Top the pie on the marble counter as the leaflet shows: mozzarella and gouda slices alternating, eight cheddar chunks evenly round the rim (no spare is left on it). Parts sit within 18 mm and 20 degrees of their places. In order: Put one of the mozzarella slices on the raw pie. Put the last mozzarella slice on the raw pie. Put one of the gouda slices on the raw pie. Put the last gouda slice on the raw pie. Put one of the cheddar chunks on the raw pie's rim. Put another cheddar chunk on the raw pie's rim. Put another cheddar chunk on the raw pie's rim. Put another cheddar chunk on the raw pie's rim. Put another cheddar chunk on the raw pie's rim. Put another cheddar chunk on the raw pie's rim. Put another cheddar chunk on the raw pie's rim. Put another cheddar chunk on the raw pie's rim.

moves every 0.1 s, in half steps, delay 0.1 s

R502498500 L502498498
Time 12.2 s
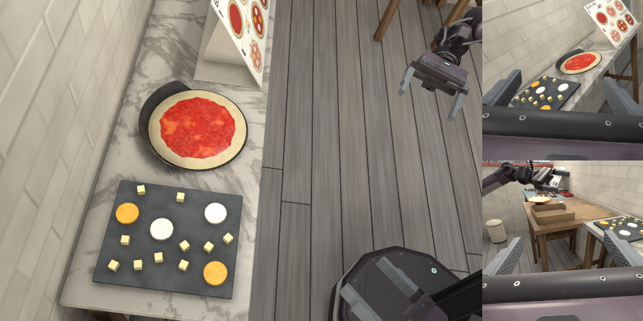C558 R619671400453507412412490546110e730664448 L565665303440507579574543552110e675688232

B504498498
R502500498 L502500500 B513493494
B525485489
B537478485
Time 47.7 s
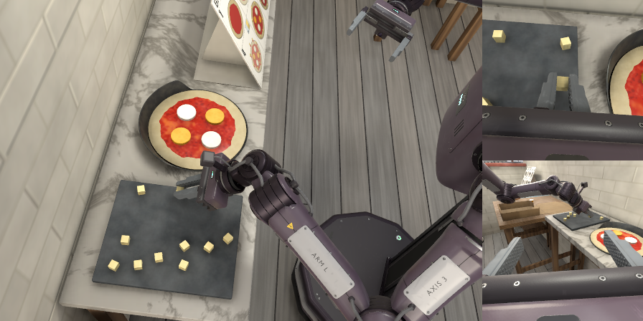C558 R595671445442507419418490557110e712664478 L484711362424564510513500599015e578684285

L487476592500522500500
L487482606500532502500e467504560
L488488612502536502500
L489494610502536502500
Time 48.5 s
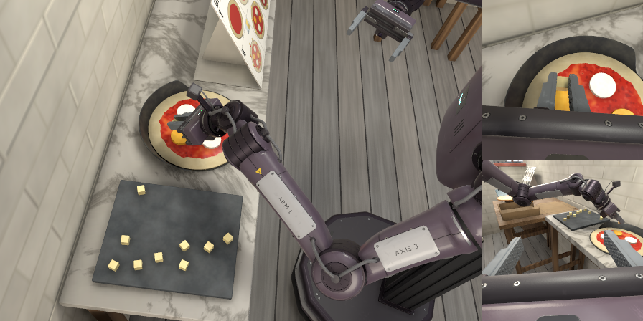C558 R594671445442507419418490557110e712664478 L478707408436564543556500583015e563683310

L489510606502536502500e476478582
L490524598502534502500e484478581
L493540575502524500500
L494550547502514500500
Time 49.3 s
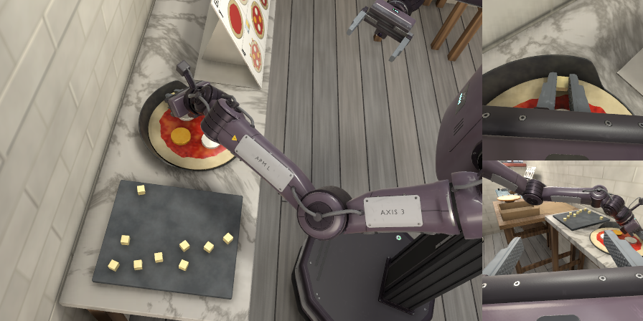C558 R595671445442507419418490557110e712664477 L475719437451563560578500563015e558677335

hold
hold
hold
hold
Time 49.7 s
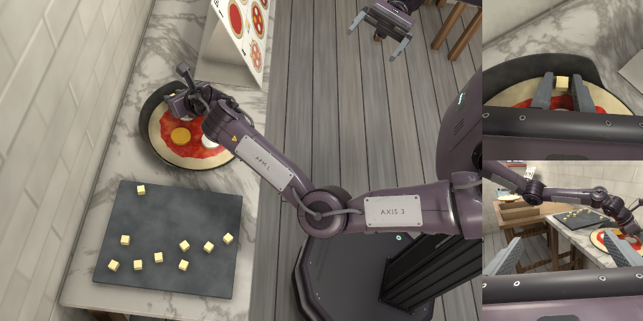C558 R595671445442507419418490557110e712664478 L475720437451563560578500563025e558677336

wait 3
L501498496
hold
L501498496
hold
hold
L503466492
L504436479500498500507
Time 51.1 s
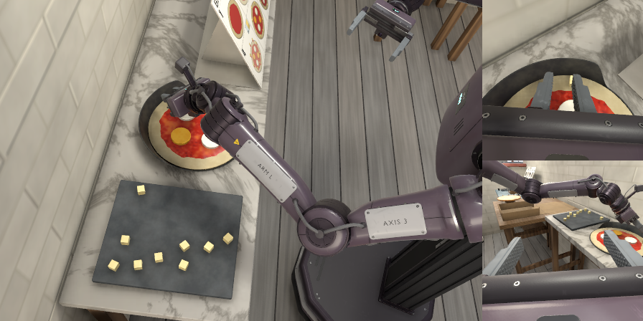C558 R595671445442507419418490557110e712664478 L474707426446563556572500569027e557677326

L484498385500466500500
L484500387500466500500
L484498387500466500500e521510445
L484500385500466500500e522508451
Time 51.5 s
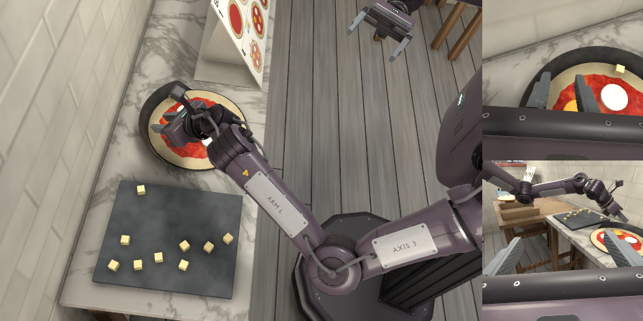C558 R595671445442507419418490557110e712664478 L470706401434563542554500584032e561680310

L484500385500466500500e522504451
L484500383500466500500e518498453
L484500385500466500500e517496458
L484500385498466500500e517496462
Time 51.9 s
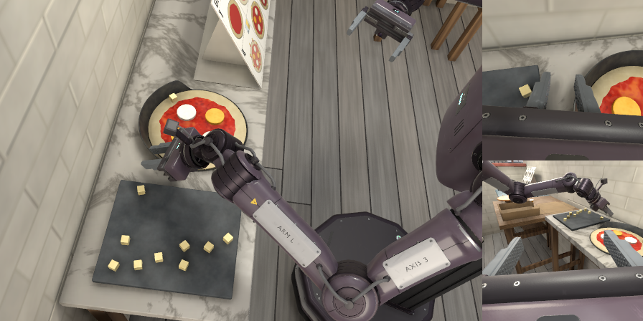C558 R595671445442507419418490557110e712664478 L466706376426563524530499595032e566681298

L484502385498466500500
L484506387500468500500
L487510395500472500500
L488512407500478500500
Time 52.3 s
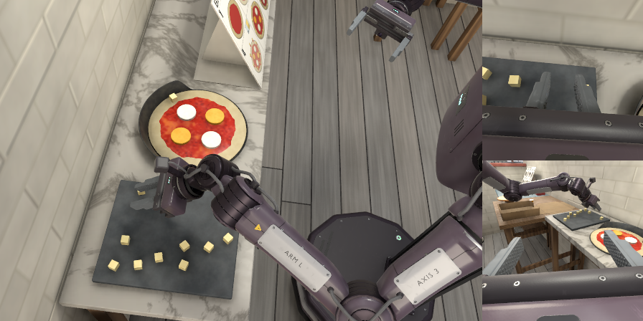C558 R595671445442507419418490557110e712664478 L462707351422563505506500600032e570680290

L491512429500486500500
L496508450
L499504474
hold
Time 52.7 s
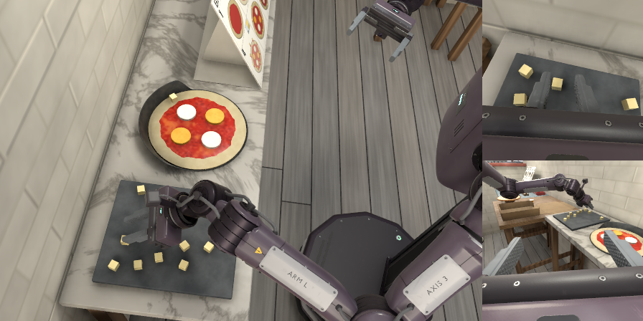C558 R594671444442507419418490557110e712664478 L460710335422563496495500600032e573678284

L502498500
hold
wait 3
L502498502
hold
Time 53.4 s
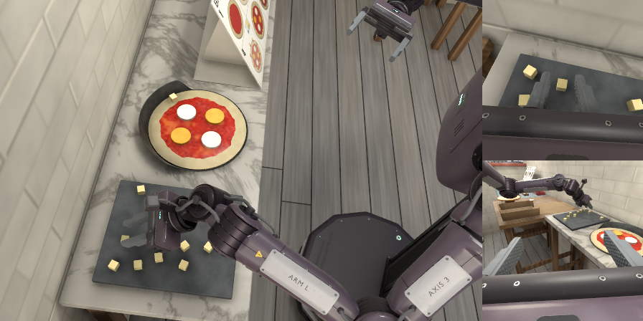C558 R594671445442507419418490557110e712664478 L460710334422563496495500600032e573678283

hold
hold
L494522499500510502500
L486542498500520502486e505500495
L489540495500516500500
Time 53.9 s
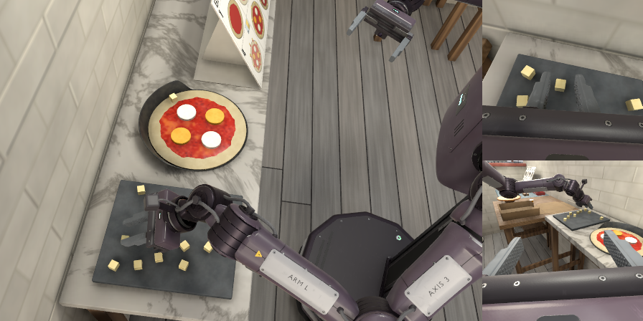C558 R595671445442507419418490557110e712664478 L459712335422562498498500600032e573677283

L496526499500506500500
L500512500
hold
hold
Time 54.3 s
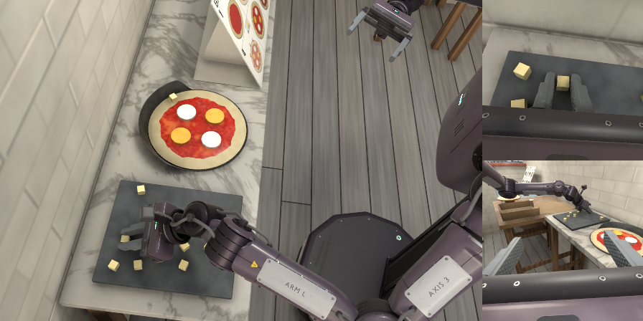C558 R594671444442507419418490557110e712664478 L457719334422562504505500600018e574678283

L502498500500500500494
hold
L502494500
L502470500
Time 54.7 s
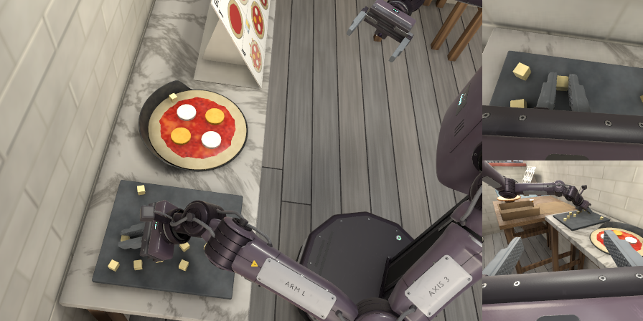C558 R595671445442507419418490557110e712664478 L457718335422562504505500600016e574678283

L502446498500500500496
L502460498
L502486500
L502498500
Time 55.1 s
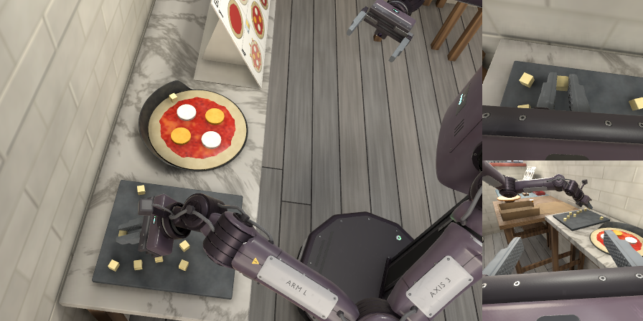C558 R595671445442507419418490557110e712664478 L457711334422563504505500600015e573676282

hold
L502496504
L506488530
L508478562
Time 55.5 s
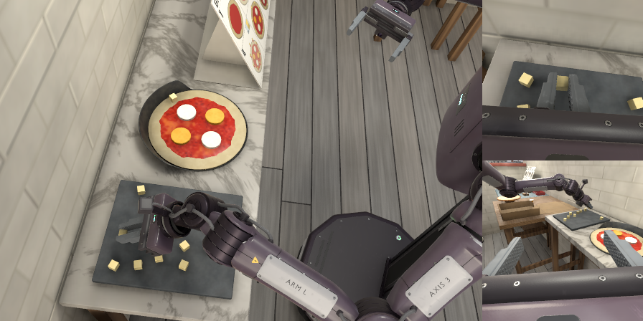C558 R594671444442507419418490557110e712664478 L457711335422563504505500600015e573676282

L509476586
L510482599500502502500
L511488605
L511494605500502502500
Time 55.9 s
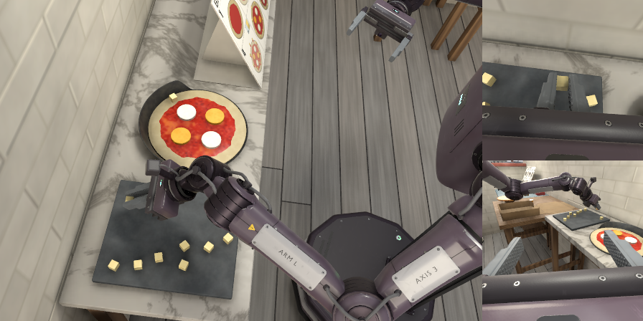C558 R594671445442507419418490557110e712664478 L459707355422562504505500600015e568679291

L511498603500504502500e476508565
L511498603
L511498603
L511496605500502502500
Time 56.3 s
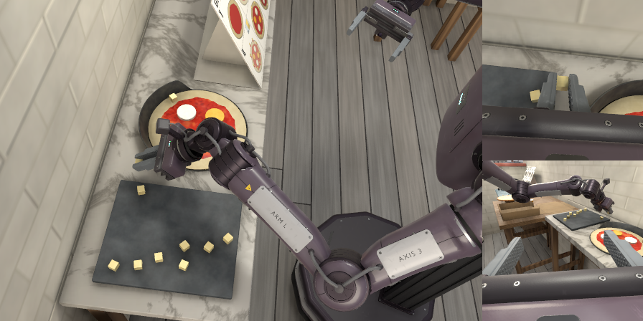C558 R594671445442507419418490557110e712664478 L461706378421562506507500600015e563680305

L513498605500504502500
L513502603
L510512599500502500500
L509524592
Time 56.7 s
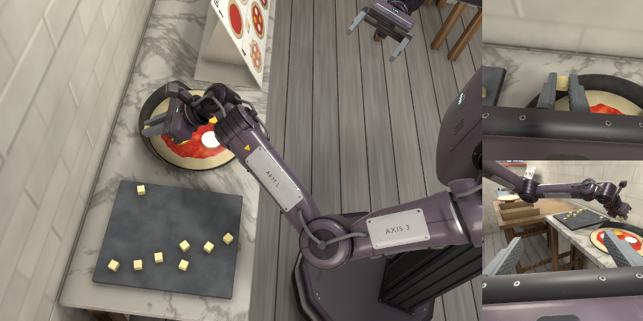C558 R595671445442507419418490557110e712664478 L463707402421561507509500600015e558677321

L509540569502502502500
L506548546502502502500
L503544522
L503534508500502500510
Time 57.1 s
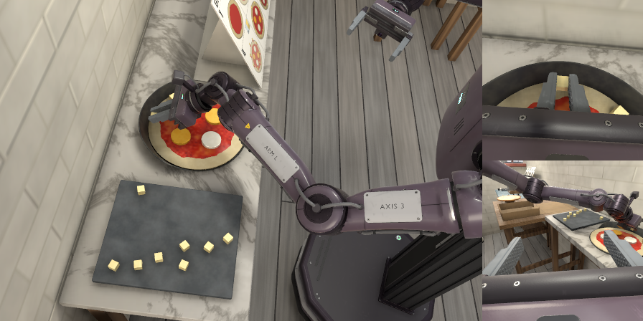C558 R595671445442507419418490557110e712664478 L464716416421560508510500600015e557675335

L504518500
hold
hold
hold
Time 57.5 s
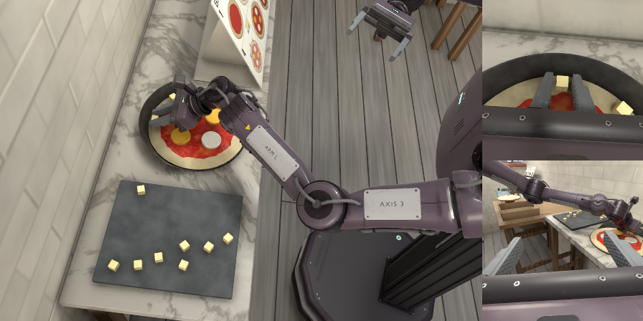C558 R595671445442507419418490557110e712664478 L464720417421561508510500599025e557675337

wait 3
L501500496
hold
L500498496
hold
hold
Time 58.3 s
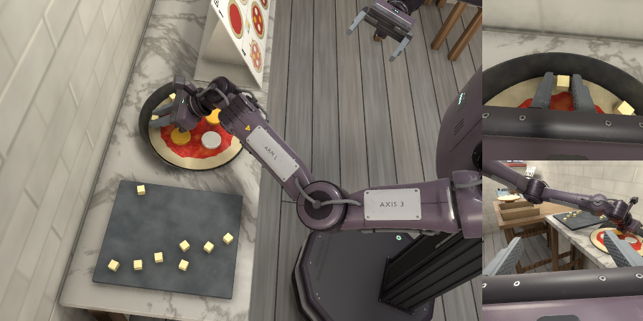C558 R595671445442507419418490557110e712664478 L464720417421561508510500599025e557675337

L505466493
L508436481500498500507e496502482
L506436449500490500500
L504454415502482498500
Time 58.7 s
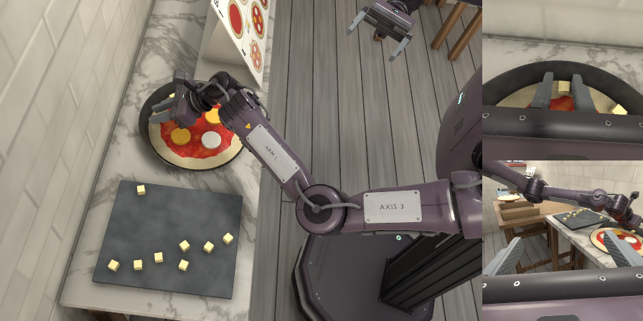C558 R594671445442507419418490557110e712664478 L465713415421561508510500600025e557675334

L499470393502478498500
L498490385500476498500
L498504385500476498500
L498508387500476498500
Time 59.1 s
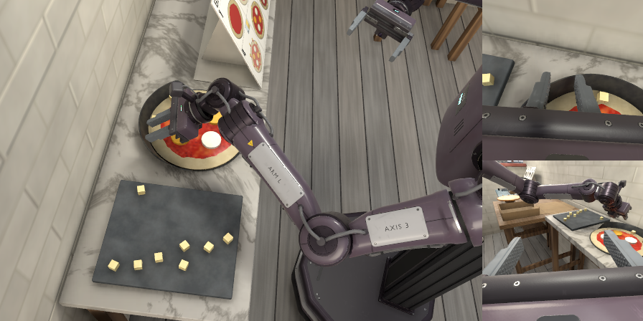C558 R595671445442507419418490557110e712664478 L465706394421562496495500600032e558678321

L501510393500476498500
L500512405500480498500
L501512427500488498500
L502510449500494500500
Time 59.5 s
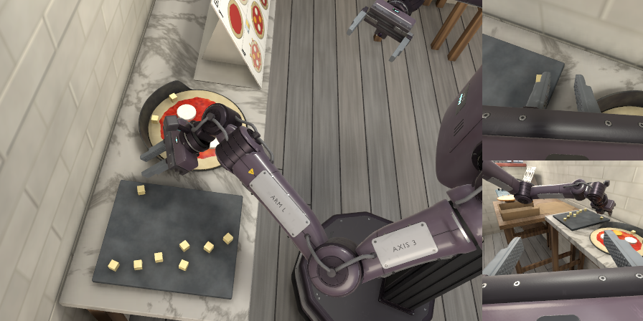C558 R595671445442507419418490557110e712664478 L464709372424563483479500598032e561680310

L501504472
L501500490500498500500
hold
hold
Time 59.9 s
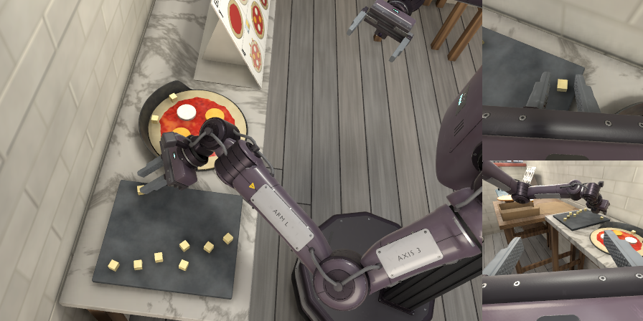C558 R595671445442507419418490557110e712664478 L464710365425563481476500597032e563681306

L494522497500502500500
L487542496500504500486
L489540495
L494524497
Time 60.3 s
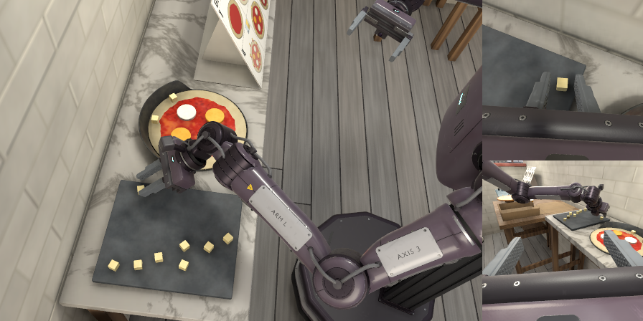C558 R595671445442507419418490557110e712664478 L463715365425563482477500597032e563681306

L500512498
Le503506506
hold
L502498498500500500494
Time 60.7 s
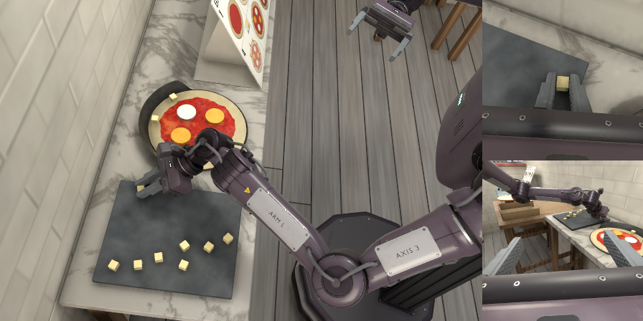C558 R595671445442507419418490557110e712664478 L462718365424563482477500597018e563681306

hold
L500494498
L502470498
L502448500500500500496
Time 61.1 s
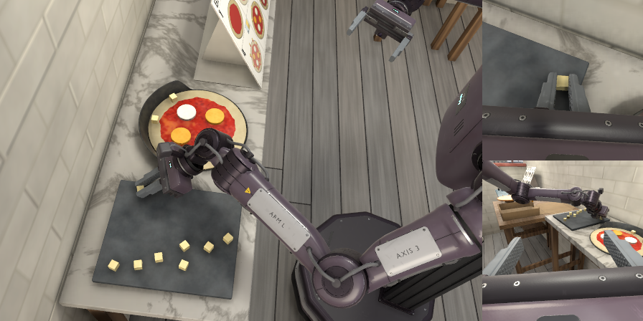C558 R595671445442507419418490557110e712664478 L462718364424563482477500597015e563681306

L502460498
L502484498
hold
hold
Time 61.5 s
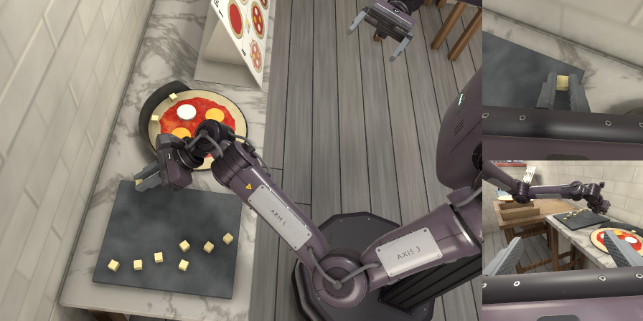C558 R595671445442507419418490557110e712664478 L462711365425563482477500597015e563681306

L509488525500494500500
L519478556500488500500
L524478582500480500500
L527484589500474502500
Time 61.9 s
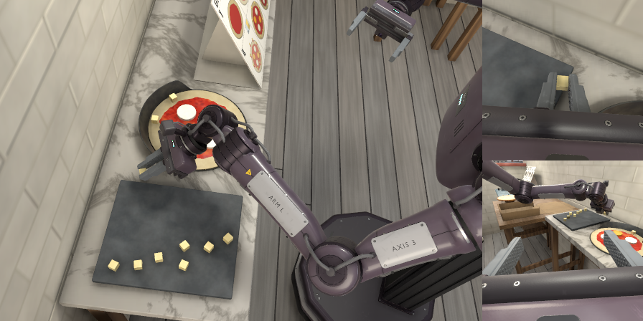C558 R594671444442507419418490557110e712664478 L464708372426563477471500596015e561680311

L527500591500472502500
L526518583500472500500
L522538560500478500500
L514550534500486500500
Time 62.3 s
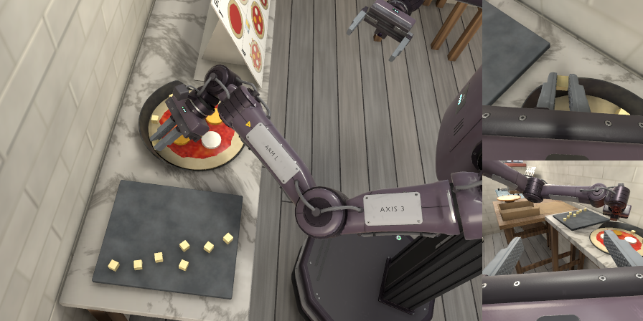C558 R595671445442507419418490557110e712664478 L470710392432563462452500588015e556674334

L506548513
L503534506502500500510
L504518500
hold
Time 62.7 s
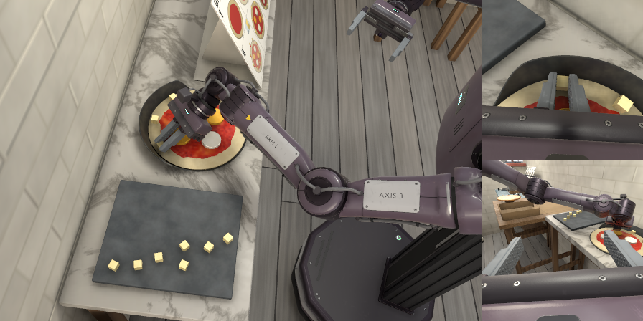C558 R595671445442507419418490557110e712664478 L471720396434563459448500585015e558674343

L502498498500500500500
hold
hold
hold
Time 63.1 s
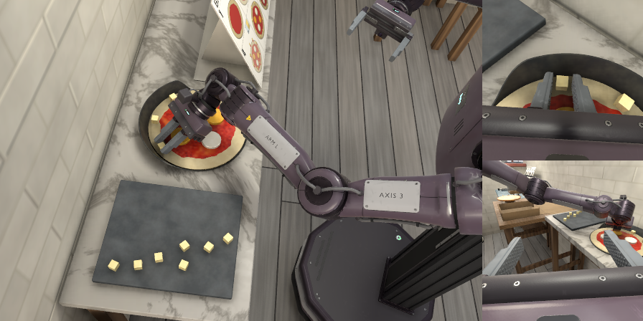C558 R595671445442507419418490557110e712664477 L471720396434563459448500585025e558674343

hold
L503466494
L506436483500502500507
L504434449502506500500
L499454413502510500500
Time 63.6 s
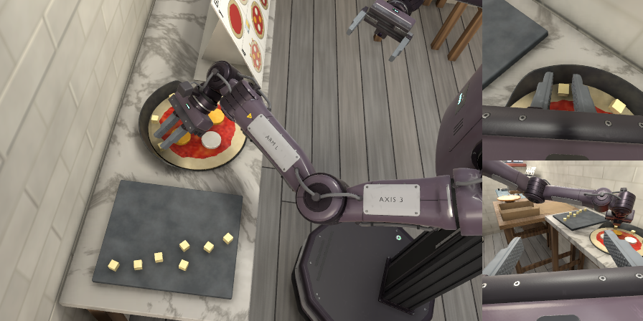C558 R595671445442507419418490557110e712664478 L471711394433563461449500586025e557674340

L497474392500514500500
L496492388500516498500
L496498390500516498500
L495498392500516500500
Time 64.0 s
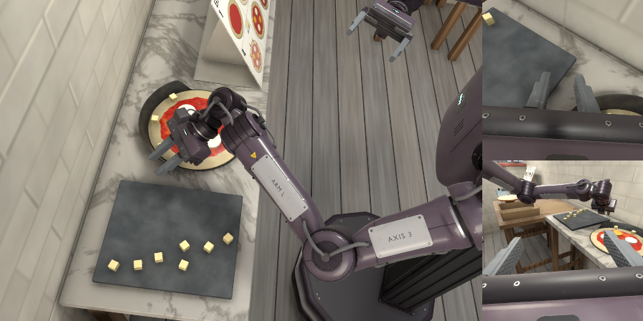C558 R595671444442507419418490557110e712664478 L470707371430564468459500591032e559679317

L494498390500516500500
L496500390500516500500e559530426
L496504390500516500500e565530438
L496508390500516498500e562524448
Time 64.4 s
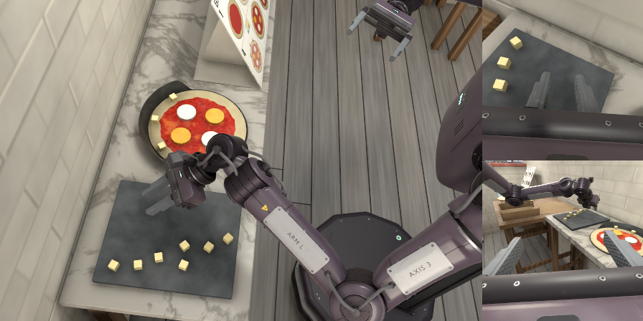C558 R595671445442507419418490557110e712664478 L469707347426564478471500596032e570685297

L497510398500516498500
L499512407500512500500
L499512428500506500500
L500508450500502500500
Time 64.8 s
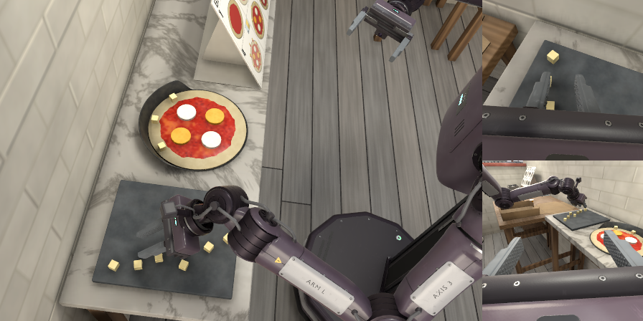C558 R595671444442507419418490557110e712664478 L468709326425564486481500598032e583689287

L501504474
L501500492500500500500
hold
hold
hold
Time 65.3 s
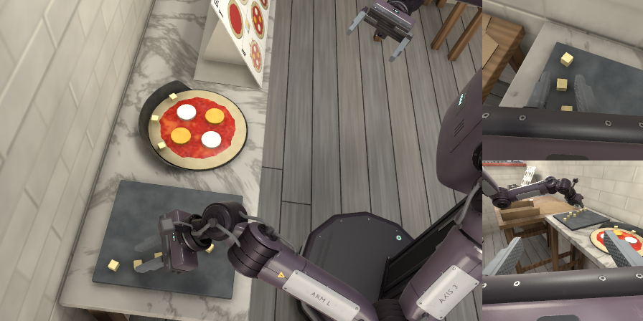C558 R594671445442507419418490557110e712664478 L468710321425565486482500598032e585689284

hold
hold
L502498502
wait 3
L494522497500502500500
